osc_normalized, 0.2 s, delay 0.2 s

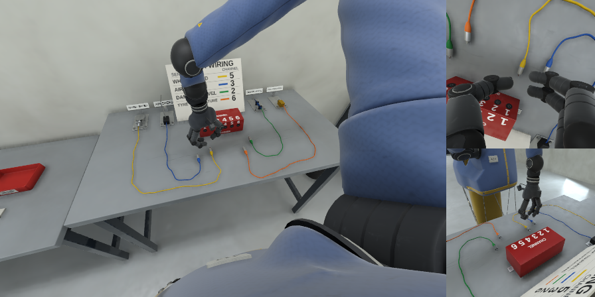R 616 -161 934, 3 -11 -99, -14 98 -12, 25, tips 0 -24 158, 15 23 160, -15 23 160. Camera 129 -34 1435, 62 -25 -74, -38 -93 0

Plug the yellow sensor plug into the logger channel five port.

[-0.002, -0.027, -0.104, 0.059, 0.011, -0.180, 0.68, 0.000, 0.000, 0.000, 0.000, 0.000, 0.000, 0.000, 0.000, 0.000]
